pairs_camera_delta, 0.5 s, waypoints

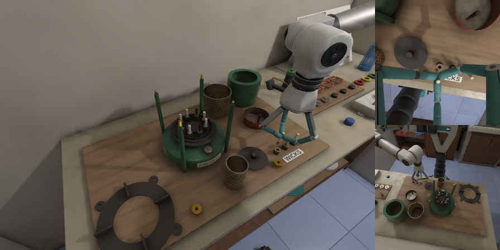R 287 53 578, 4 72 69, 98 -15 10, 3, tips 0 -7 166, 7 4 167, -8 4 166. Camera 1322, -5 -72 -69

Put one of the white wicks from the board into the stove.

position x=-136 y=-128 z=-106 rotation rx=+0.3 ry=+7.9 rz=+7.2 grip=-3 thumb thumb_x=+0 thumb_y=+6 thumb_z=-3 index index_x=-9 index_y=-5 index_z=-5 middle middle_x=+9 middle_y=-4 middle_z=-5
